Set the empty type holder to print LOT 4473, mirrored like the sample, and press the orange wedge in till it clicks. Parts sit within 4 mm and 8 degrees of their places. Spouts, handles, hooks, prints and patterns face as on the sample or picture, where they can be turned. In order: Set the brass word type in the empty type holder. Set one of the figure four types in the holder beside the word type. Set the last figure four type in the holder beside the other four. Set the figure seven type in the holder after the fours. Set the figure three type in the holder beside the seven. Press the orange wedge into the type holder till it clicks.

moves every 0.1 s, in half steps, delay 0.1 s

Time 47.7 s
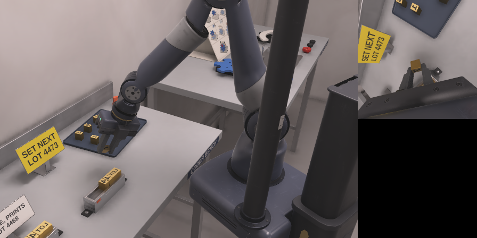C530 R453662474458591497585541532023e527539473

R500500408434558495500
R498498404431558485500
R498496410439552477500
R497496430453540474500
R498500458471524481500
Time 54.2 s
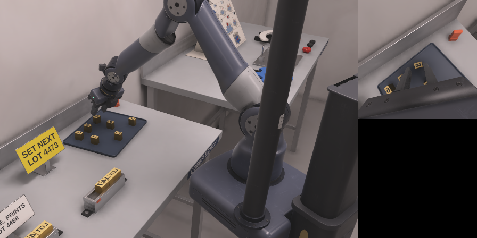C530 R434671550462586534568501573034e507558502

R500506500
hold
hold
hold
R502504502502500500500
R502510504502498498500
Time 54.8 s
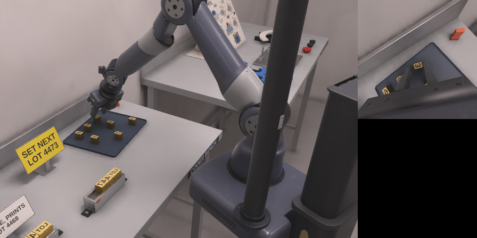C530 R434672550462586535568500573034e507559503

R500518504
R498520506
R498518504
R498512502
R500504502
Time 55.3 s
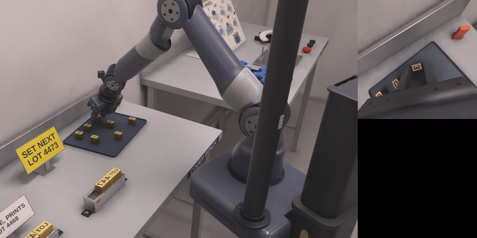C530 R433677551463586535568500574034e504562504

R502500500
hold
R502498500500500500479
R502498500
hold
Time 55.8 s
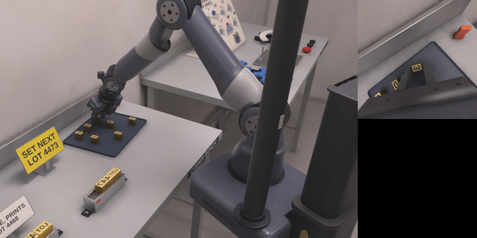C530 R433677551463586535568499574024e504562504

hold
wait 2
R504484500
R504468498
R504448496500502500500
R504438490500504500500
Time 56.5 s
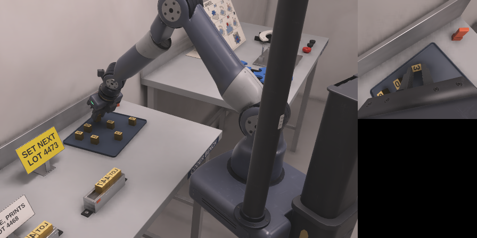C530 R433673551463586535568499574023e506559503

R506438466500512502500
R513452439500522502500
R518470409500532502500
R521488389500540502500
R523496379498544504500
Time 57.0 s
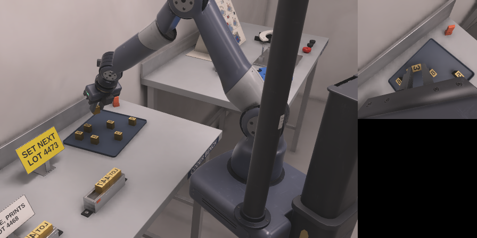C530 R436661535469586542581500559023e511550488

R524500375498546504500
R524500371498546506500
R524500369498548506500
R524498369496548506500
R524500369496548508500
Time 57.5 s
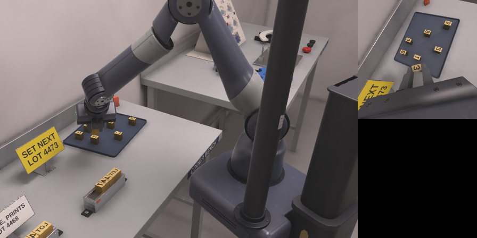C530 R442661500485585551598505520023e509550469

R526500369498546508500
R524500367498546508500
R524500369498546510500
R524500371498546510500
R523502381498542508500
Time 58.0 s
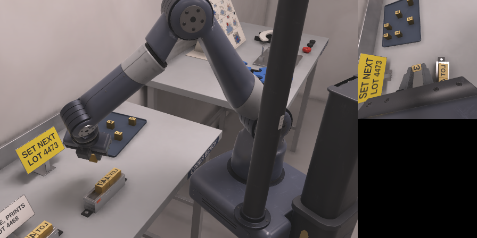C530 R449661464501585553597513478023e507554451

R517502399498536506500
R513502429498526504500
R508506464500514504500
R503512486500506502500
R500516496
